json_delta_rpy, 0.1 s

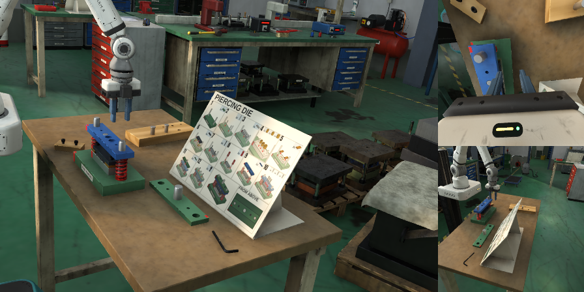R 458 -77 161, 0 1 -100, 99 12 0, 36. Base. Camera 40 -1428 652, 47 80 -37, 88 -46 11

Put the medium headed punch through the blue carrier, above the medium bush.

{"arm": {"position": {"x": 18.1, "y": 13.0, "z": -3.5}, "rotation": {"roll": -0.1, "pitch": 0.1, "yaw": 0.5}}}
